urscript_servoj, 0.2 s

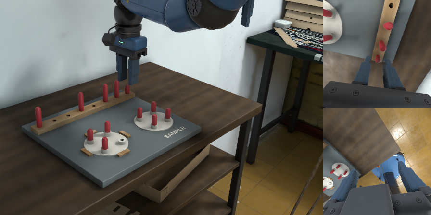R joints -34 34 81 0 -114 34, 525 83 239, 0 0 -100, 0 -100 0, 94. L joints 14 29 60 0 -88 -74, 589 340 77, 0 0 -100, 86 50 0, 30. Torso joints 832. Base. Camera -366 613 493, 83 -33 -45, -34 -94 5
servoj([-0.5909, 0.5863, 1.4102, 0.0004, -1.9943, 0.5909]) # right
rq_move(0) # right
servoj([0.2406, 0.5032, 1.0392, 0.0016, -1.5403, -1.2853]) # left
rq_move(172) # left
set_torso([0.832])
set_base([0.000, 0.000, 0.0000])

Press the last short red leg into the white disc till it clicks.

servoj([0.2412, 0.5123, 0.9932, 0.0020, -1.5029, -1.2860]) # left
set_base([0.000, 0.000, -0.0001])
